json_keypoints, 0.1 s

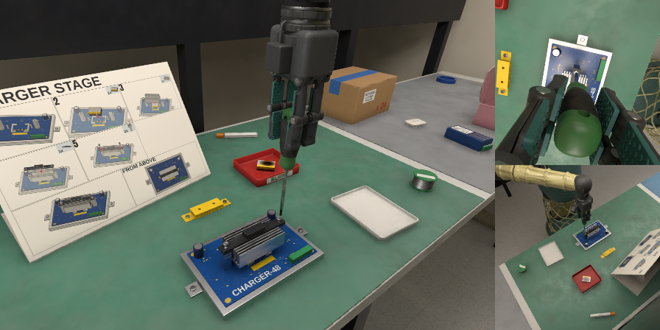R 721 -74 243, 0 1 -100, -99 -16 0, 31. Base. Camera 341 163 440, 79 -34 -51, -38 -92 3
{"arm": {"points": [720.4, -75.6, 363.4, 745.9, -70.2, 243.5, 695.5, -78.5, 243.3]}, "base": [0.0, 0.0, 0.000]}

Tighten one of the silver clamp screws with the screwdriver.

{"arm": {"points": [721.5, -75.1, 363.2, 738.4, -61.4, 243.3, 704.1, -86.2, 243.1]}}
